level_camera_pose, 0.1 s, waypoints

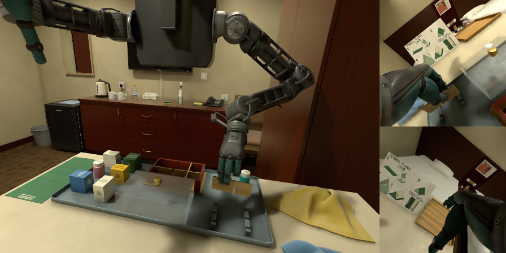R -278 -9 294, 0 100 0, -20 0 -98, 96, tips 15 -12 123, 21 106 124, 4 106 125, -13 107 122. L 113 297 465, -4 99 -12, 30 13 95, 0, tips 15 -40 124, 24 -54 125, 7 -53 125, -10 -41 63. Camera 1204, 1 30 96, 100 -4 0
R430498323500600500480500402096t500500500i500500500m500500500r500500500 L528574366496599488530513595000t500500500i500500500m500500500r500500500

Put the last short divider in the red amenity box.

R431498323 L526570368495599489538512592000t503480492i498508497m499509495r500500498
